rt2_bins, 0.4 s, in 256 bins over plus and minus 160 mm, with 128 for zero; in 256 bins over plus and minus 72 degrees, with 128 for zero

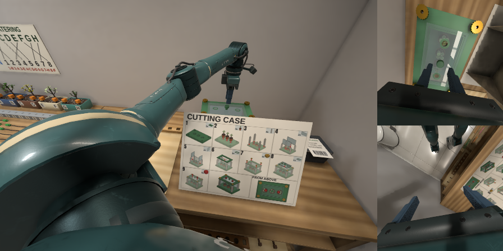R 329 -126 383, 0 0 -100, 0 100 0, 110. L 607 444 216, 1 0 -100, -72 -70 0, 38. Base. Head 53 38. Camera 81 68 543, 47 62 -62, 80 -61 0

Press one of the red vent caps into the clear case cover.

0 128 128 128 128 128 128 0 128 128 131 128 128 128 168 128 128 128 128 128
